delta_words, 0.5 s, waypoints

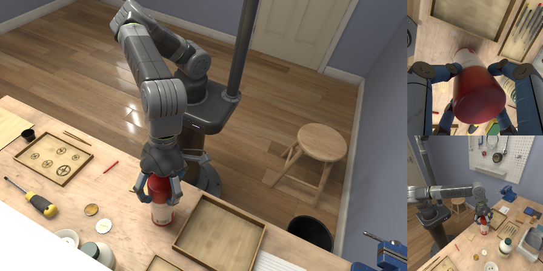R -54 581 326, -2 97 -23, -77 -16 -61, 59, tips 0 -38 146, 36 1 145, 1 37 145, -39 0 146. Camera 1599, 6 75 66, 100 -8 0

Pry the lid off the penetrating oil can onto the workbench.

R left 1 down 17 near 4 tipnear 6 tipleft 1 close 15t500531486i458499477m498456476r545500476
